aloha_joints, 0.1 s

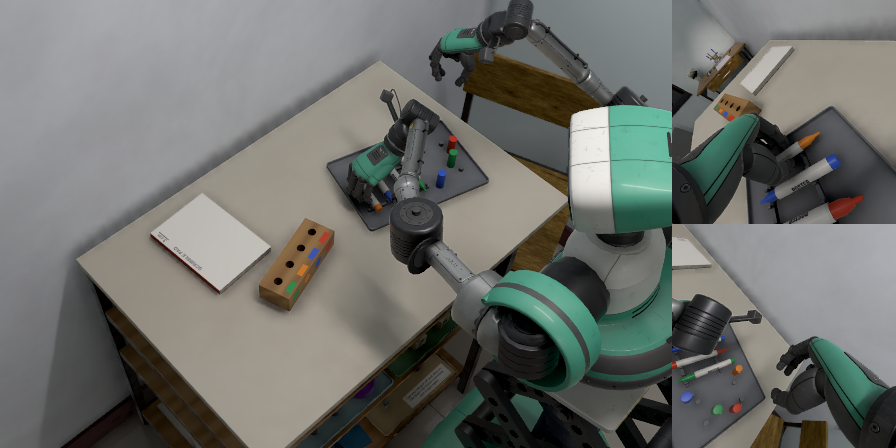R joints 63 44 -25 104 55 -93 17, 575 -235 216, 1 1 -100, 96 26 2, 27, tips 15 26 124, 24 68 126, 6 68 125, -10 40 66, -22 39 60. L joints 89 -7 -93 49 52 -104 127, 597 -6 23, 3 0 -100, -32 -95 -1, 9, tips 15 -35 124, 21 -59 125, 4 -59 125, -12 -59 122, -28 -57 109. Torso joints 204. Base. Camera -145 918 1486, 39 -44 -80, -72 -69 3
[1.559, -0.127, -1.615, 0.849, 0.911, -1.820, 2.212, 0.10, 0.015, -0.035, 0.124, 0.021, -0.059, 0.125, 0.004, -0.059, 0.125, -0.012, -0.059, 0.122, -0.028, -0.057, 0.109, 1.105, 0.766, -0.442, 1.813, 0.967, -1.628, 0.299, 0.28, 0.015, 0.026, 0.124, 0.024, 0.068, 0.126, 0.006, 0.068, 0.125, -0.010, 0.040, 0.066, -0.022, 0.039, 0.060, 0.204, 0.000, 0.000, 0.000]

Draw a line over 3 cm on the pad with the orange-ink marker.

[1.567, -0.126, -1.608, 0.853, 0.914, -1.830, 2.210, 0.00, 0.017, -0.054, 0.116, 0.020, -0.048, 0.121, 0.004, -0.055, 0.122, -0.012, -0.055, 0.121, -0.028, -0.057, 0.109, 1.105, 0.766, -0.442, 1.813, 0.967, -1.628, 0.299, 0.29, 0.015, 0.025, 0.124, 0.024, 0.068, 0.125, 0.006, 0.068, 0.125, -0.010, 0.040, 0.066, -0.021, 0.039, 0.059, 0.205, 0.000, 0.000, 0.000]
